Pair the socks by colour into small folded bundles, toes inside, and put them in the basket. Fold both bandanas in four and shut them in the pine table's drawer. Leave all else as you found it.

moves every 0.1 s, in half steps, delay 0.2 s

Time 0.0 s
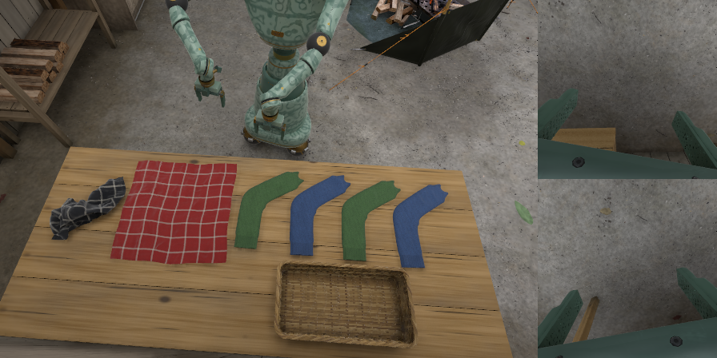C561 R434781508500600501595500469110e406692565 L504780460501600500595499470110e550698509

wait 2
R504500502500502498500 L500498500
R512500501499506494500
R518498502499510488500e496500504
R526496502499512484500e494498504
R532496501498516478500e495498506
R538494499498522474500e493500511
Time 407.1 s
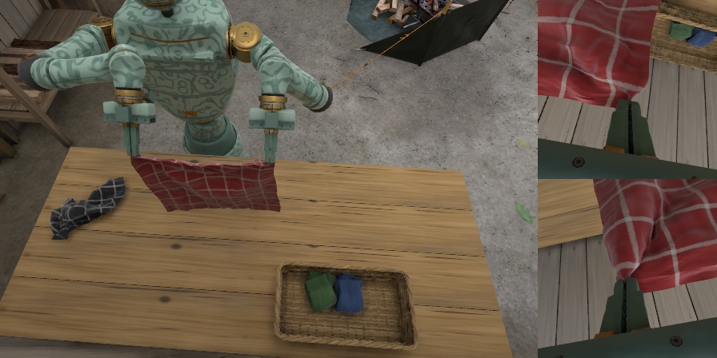C561 R415667358496571429600501495002e349646418 L503667353496567426600500495002e542682432

R501508508500500498500 L501508508
R502520511502500498500 L501518508502500500500
R502526513 L500524510
R502526514 L502526513
R501528516 L504526515500500500500
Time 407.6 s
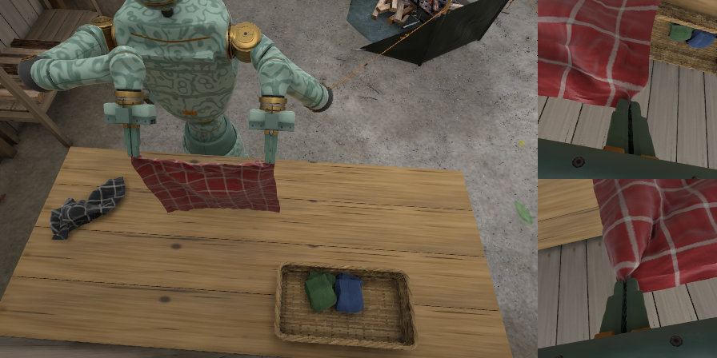C561 R415669359496571430600500495002e348647417 L503669354496568427600500495002e543683433

R503528519502500498500 L501526516502500500500
R502530523506500499500 L502530521504500501500
R501532527508500499500 L502532525506500501500
R502534533508500499500e504546487 L503534531508500501500e486528489
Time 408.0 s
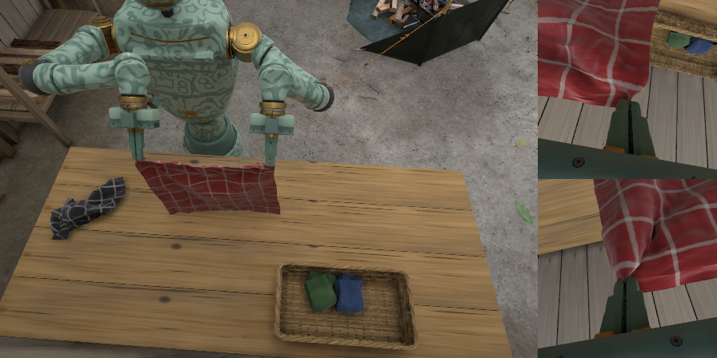C561 R415675361496572430600500495002e347649417 L503675356497569427600500495002e545686436

R503536539506500499500 L502534537508500501500
R505536543506500499500 L503536541508500499500
R504536545508500499500 L505536543506500499500
R504538547508500499500 L504538547508500501500
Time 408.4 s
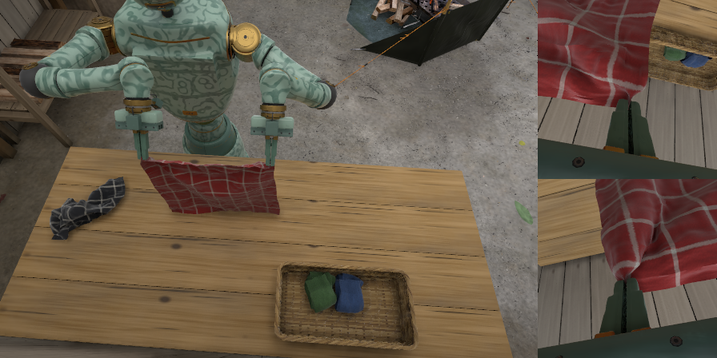C561 R415684367497575435600500495002e346652416 L503683362496573431600500495002e549688443

R504538547508500499500 L504538545508500501500
R506538548508500499500 L504540545508498501500
R506538546510500500500 L506540546508498499500e494526501
R505538543512500500500 L507540544510500500500
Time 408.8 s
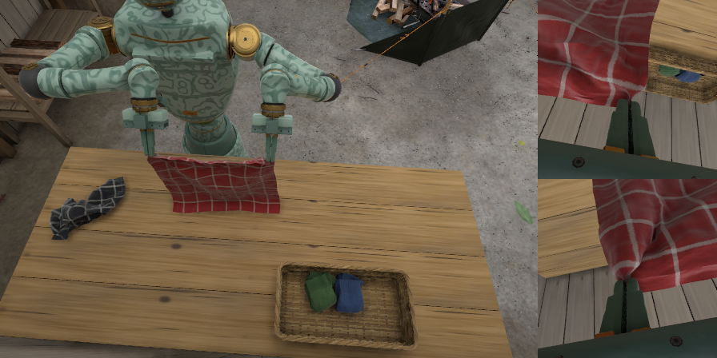C561 R415691374497579438600500495002e345652416 L504691369496576435600500494002e553688449

R505540543514500498500 L507542542514500500500
R505540543514500498500e496550489 L509542544514498500500
R505540543514500498500e496552489 L510542546514498500500
R504540545514500498500e500552490 L511542544516498501500
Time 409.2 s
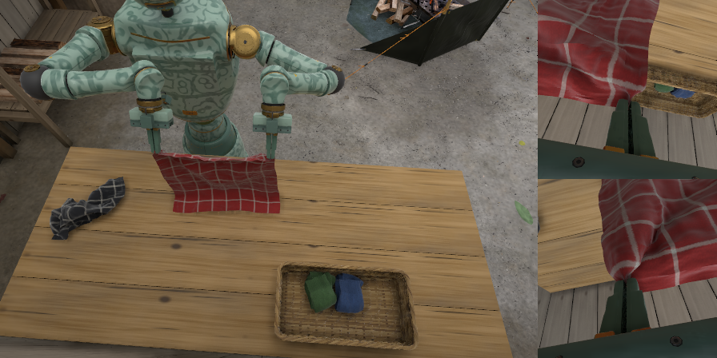C561 R416701384497584446600500495002e346654416 L504700379497582443600500495002e557686459

R504540545516500499500 L513544545516498501500
R505540543516500499500 L510544546516498501500
R505540543516500499500 L512544547514500498500
R505538543514500498500 L513542545514500498500
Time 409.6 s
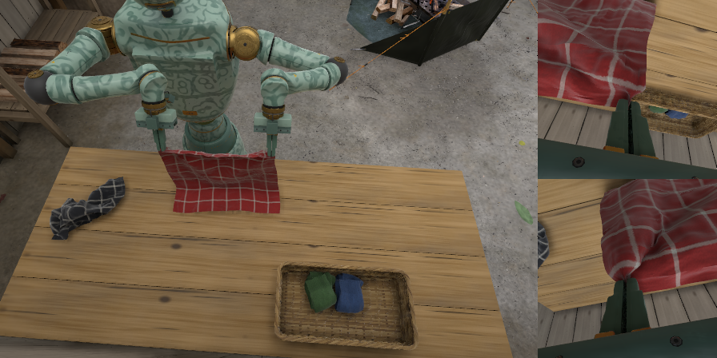C561 R416708391497589454600500495002e346657415 L505708386498587451600500495002e559683463

R505536541514500498500 L513542545514498500500e494522487
R505536539516500499500 L513540545516498501500e493524483
R505536539516498499500 L515538543514498500500e493532483
R505536539514498498500 L513538543514498500500e492544478
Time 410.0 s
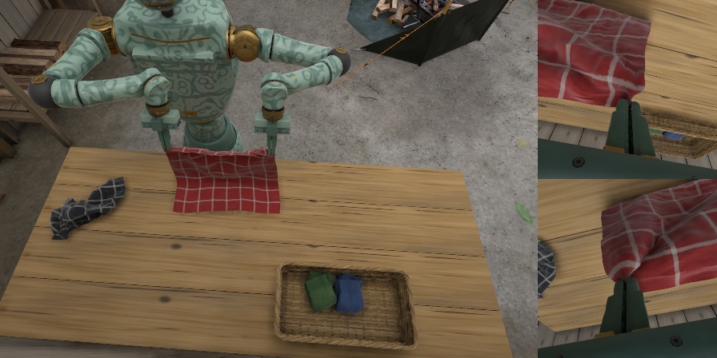C561 R416716399498593464600500495002e346661414 L505716394499592461600499495002e560677468

R503536539514500498500 L513540543514498498500e494546477
R504534537516500499500 L513538543514498498500e492550474
R504532537516500499500 L513536541514500500500e492556476
R504530537514500498500 L513534541514500500500e492556476
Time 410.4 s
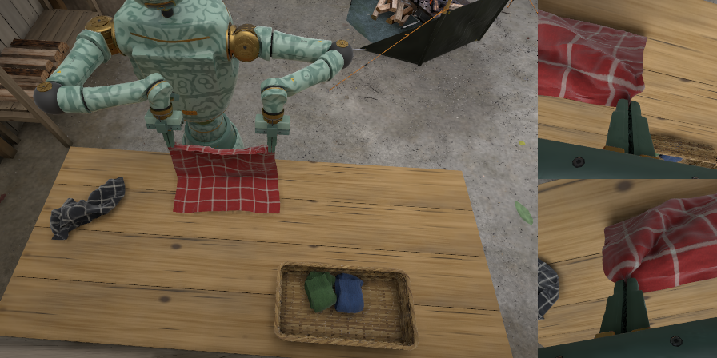C561 R417724406499597475600500495002e347666413 L505724401499596472600499495002e561673471

R504532537514500498500 L513536541514498500500e494558477
R504532535514500498500 L513534541514498498500
R504530533514500500500 L512532539514498498500
R504516523510500500500 L512520526508498499500
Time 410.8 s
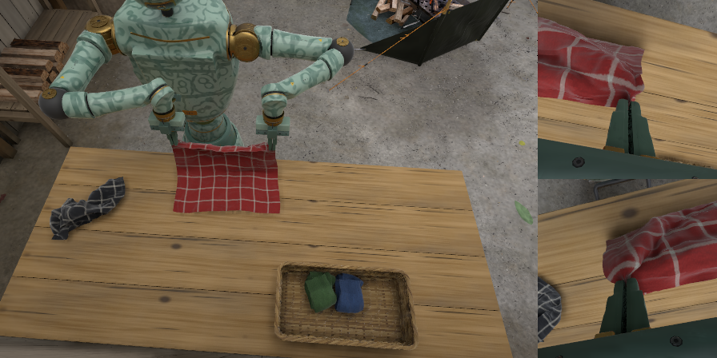C561 R417732414500599488600500495002e347674413 L506732409499599484600500495002e561672472

R502506511
R501500504
hold
hold
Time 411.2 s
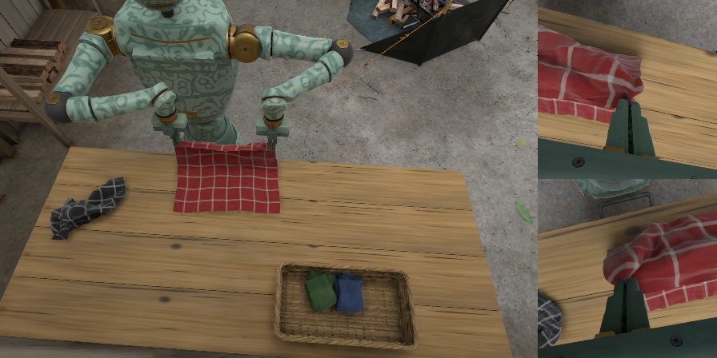C561 R417735417500600494600500495002e347676413 L506735412500599489600500495002e561673471

hold
L511504508
R503500505
hold
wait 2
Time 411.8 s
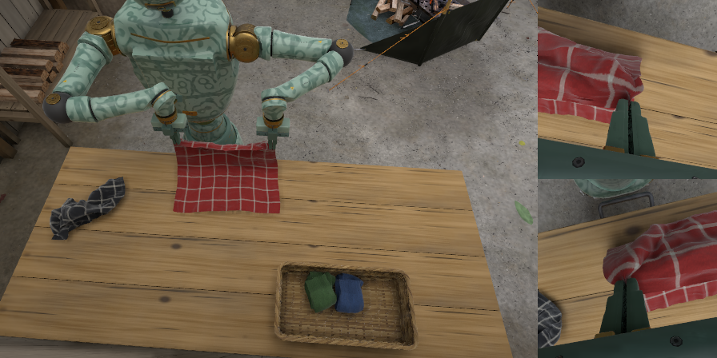C561 R418735417500600494600500495002e347676413 L506735412500599489600499495002e561673471

R502500500 L511504506
R502500488502500500500 L511504494502498500500
R502502474504500501500e489532504 L509506481504500501500
R502506464506502499500e489538506 L507508473506500501500
R503508462506502499500e493536505 L505510468
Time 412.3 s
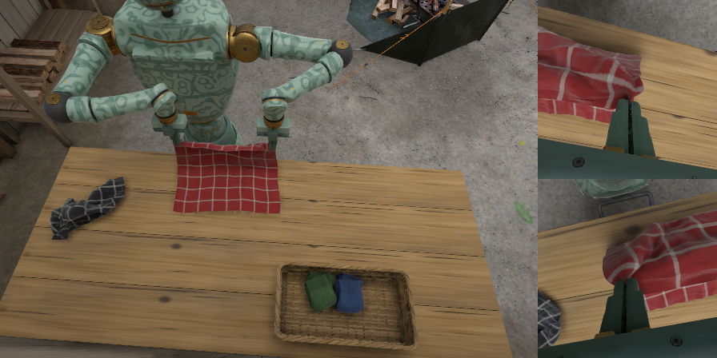C561 R418735415499600495600500495002e347677413 L506735410500600491600500495002e560678469

R503508462504500499500 L503510468504498499500
R503508462504500501500 L503512468504500499500
R501514460504500501500 L504516464504500501500e455576431
R501520458504500499500 L505522460504500501500
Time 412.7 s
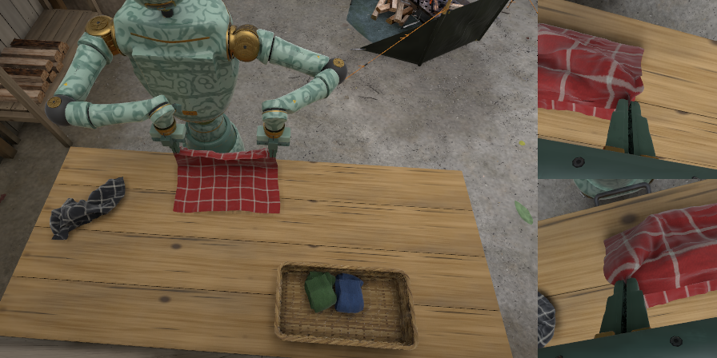C561 R418736407500600499600500495002e346680414 L506736403500600494600500495002e558688463

R501526458504500499500 L503528460504498501500
R501532458 L501534460502498498500
R500538455502500500500 L501540458502500498500
R500542455504500501500 L503542458502500500500
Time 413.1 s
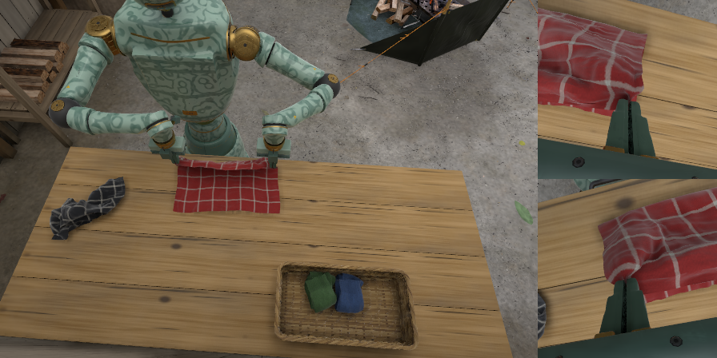C561 R418740397500600503600500495002e347683414 L506740394499600498600500495002e553697456

R501542458504500499500 L503544462504500501500
R501542462502500498500 L502544464
R500540465 L502542466502498498500e436550446
R500540465500500500500 L502542468502498498500
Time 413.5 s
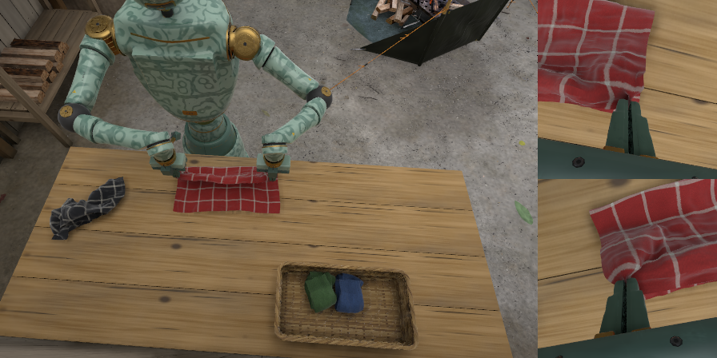C561 R418748387500600507600501495002e350689414 L506749385500600502600500495002e547704449

R500542467502500500500 L503544470504498501500
R499542469 L503544470
R501542472500500500500 L502544474502500500500
R502540476500500498500 L502542478502500498500
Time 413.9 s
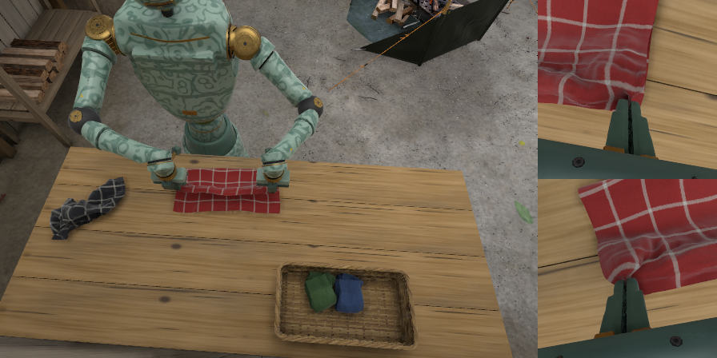C561 R418757379500600509600500495002e355695415 L507758377500600506600500495002e539711444

R503536482500498498500 L501540482504498499500
R504532490 L500534486
R505528495500498500500 L500530490500500500500
R506524499 L499530494
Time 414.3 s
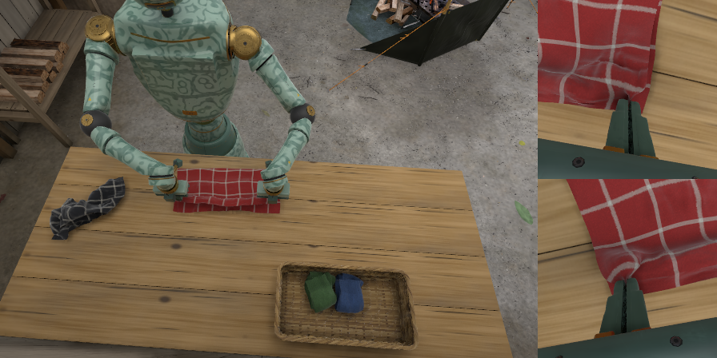C561 R419766373501599510600500496002e361700416 L507767371500600509600500495002e533715440

R510520504498496498500 L501528496
R511518506 L501526496
R513514508 L500522498
R512510512498494498500 L500518502
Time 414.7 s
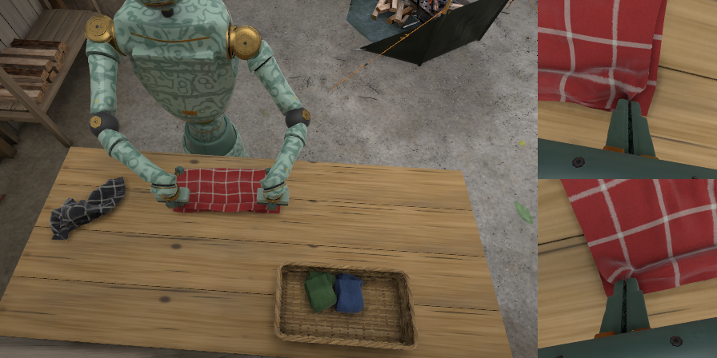C561 R419774370500599511600500495002e367703418 L507774369500600510600500495002e528718438

R511502516 L499512504
hold
hold
hold
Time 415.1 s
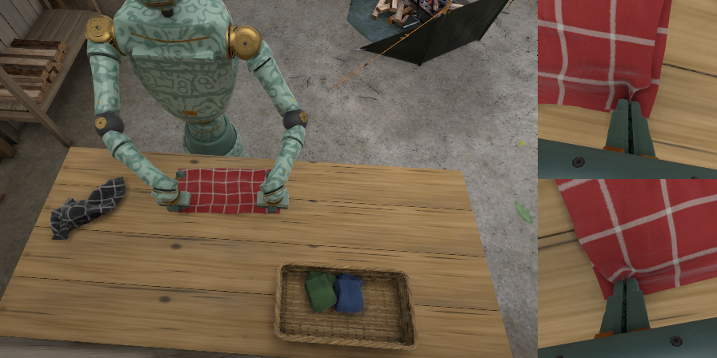C561 R418777369500599511600501495002e368704418 L507778368500600509600500495002e527719438

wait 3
L499496504
hold
R517488519
hold
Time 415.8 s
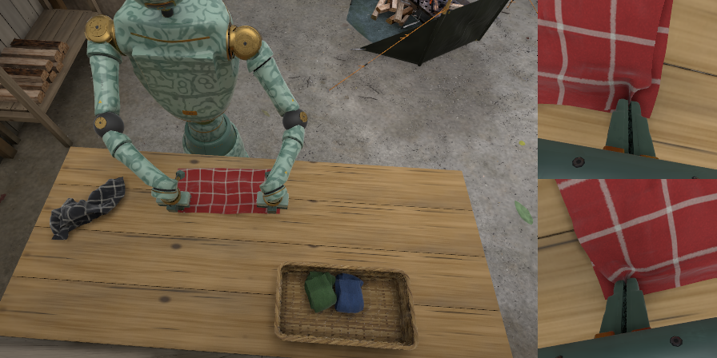C561 R418777369500599511600501495002e368704418 L506778368500600509600500495002e527719438

hold
R517490519 L501502504
R519492520 L501506504
R519494520 L499506504
R517492519499492496510 L501504506500498500510
R515490519499492496506 L501502506500498500506
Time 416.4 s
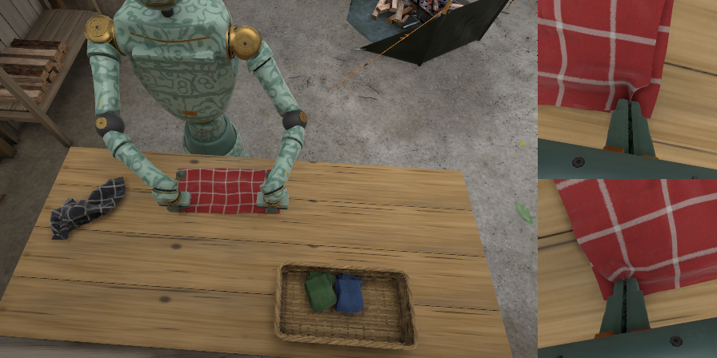C561 R418778369500599511600501495002e369704419 L506779368500600509600500495002e527720438

R513488518499494496504 L503500505500498500497
R513488518
R513488518497494495506 L505498505498500500509
R513488518 L507498505
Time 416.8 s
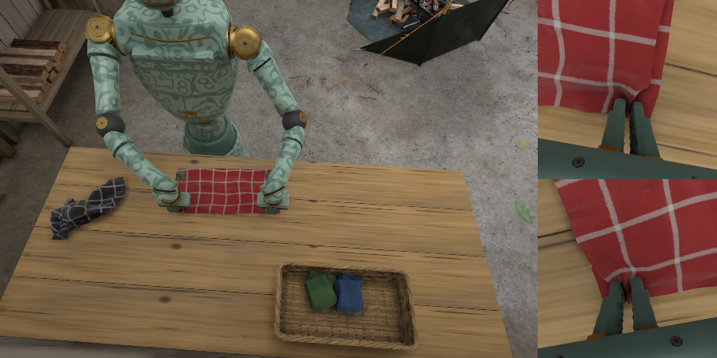C561 R418778369500599511600500495011e369704419 L507779368500600510600500495007e526720438

R511488520498492498505 L510500504500500502506
R509488520 L508500503
R509488518498492498506 L505498505500498500505
R509488518 L505498505
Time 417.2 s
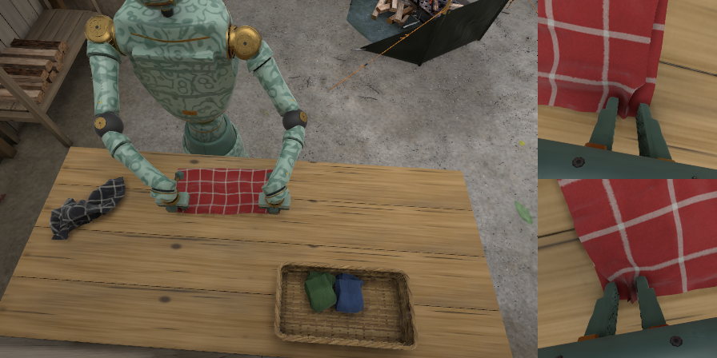C561 R417779369500599511600501495022e367705419 L508779368500600510600501495022e527719438

R509488518 L505498507498500500500
R509484520 L503494507496500501500
R508478522496496497503 L501486506496500501503
R508466524 L501476506496498499500
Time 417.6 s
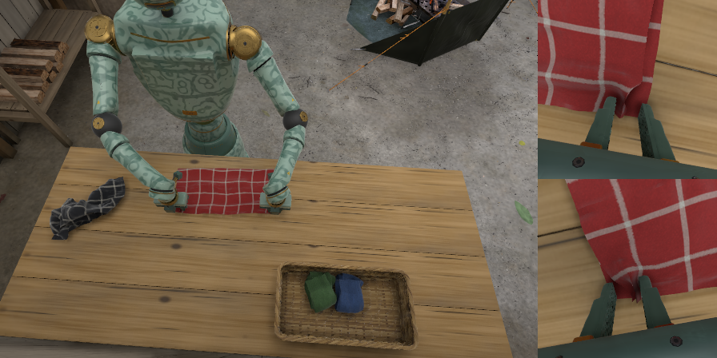C561 R415779369500599511600501495028e366705419 L509779368500600509600500495027e527719438

R506458523496496497500 L501466506494498499500
R504450523496496499500 L501458506494500501500
R502446525496498499503 L501452506494500501503
R501442527 L501444506
